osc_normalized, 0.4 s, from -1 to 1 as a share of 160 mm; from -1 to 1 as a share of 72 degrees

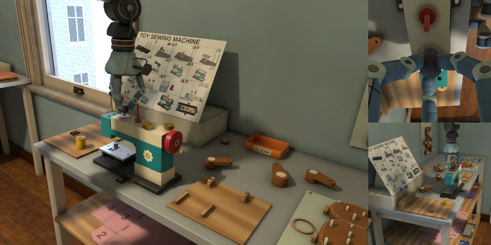R 427 -143 183, 0 1 -100, -83 56 1, 19, tips 0 -16 145, 15 10 145, -17 9 145. Base. Camera -86 -706 435, 76 53 -37, 59 -81 5

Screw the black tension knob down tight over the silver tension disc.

[0.005, -0.003, -0.033, -0.002, 0.000, 0.003, 0.94, 0.000, 0.000, 0.000, 0.000, 0.000, 0.000, 0.000, 0.000, 0.000, 0.000, 0.000, 0.000]
